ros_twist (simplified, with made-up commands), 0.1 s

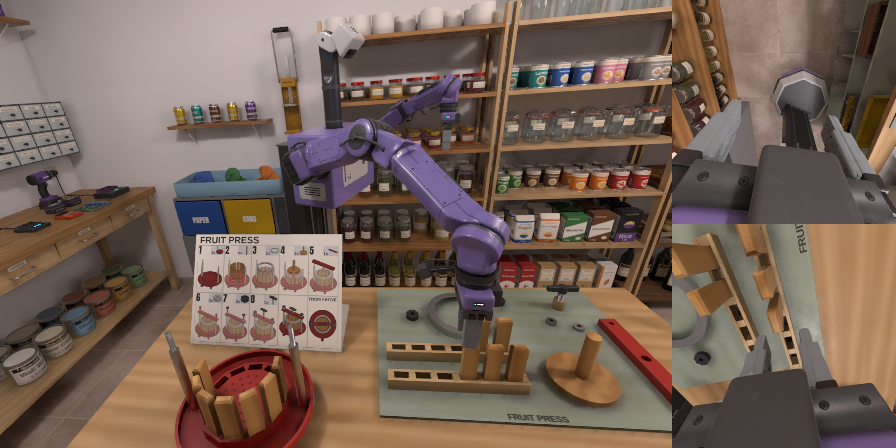R 602 -481 165, 0 0 -100, 33 -94 0, 35. L 375 321 381, 0 0 -100, 22 -97 0, 94. Base. Camera 642 -1009 625, -48 78 -40, 87 49 -7

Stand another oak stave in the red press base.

right_twist: {linear: {x: 0.014, y: 0.022, z: -0.011}, angular: {x: 0.01, y: -0.02, z: 0.10}}
right_gripper: {position: 0.035}
left_twist: {linear: {x: 0.000, y: 0.000, z: 0.000}, angular: {x: 0.00, y: 0.00, z: 0.00}}
left_gripper: {position: 0.094}
cmd_vel: {linear: {x: 0.000, y: 0.000}, angular: {z: 0.00}}
